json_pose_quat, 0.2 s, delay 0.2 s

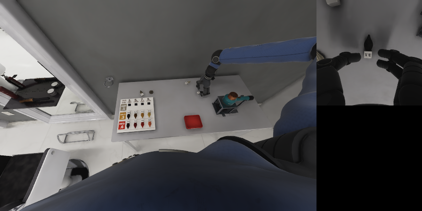R 694 -503 856, 0 1 -100, -99 -16 0, 41, tips 0 -32 159, 15 31 160, -15 31 160. Base. Head -9 59. Camera 124 -20 1661, 51 -7 -86, -15 -99 -1
{"arm": {"position": [0.694, -0.503, 0.856], "rotation": [0.002, -0.763, 0.646, 0.002], "gripper": 0.041, "thumb": [0.000, -0.032, 0.159], "index": [0.015, 0.031, 0.160], "middle": [-0.015, 0.031, 0.160]}, "base": [0.000, 0.000, 0.000], "head": [-0.150, 1.026]}

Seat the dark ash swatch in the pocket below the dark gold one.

{"arm": {"position": [0.694, -0.502, 0.849], "rotation": [0.000, -0.763, 0.646, -0.003], "thumb": [0.000, -0.033, 0.159]}, "base": [0.000, 0.000, -0.001], "head": [-0.148, 1.024]}
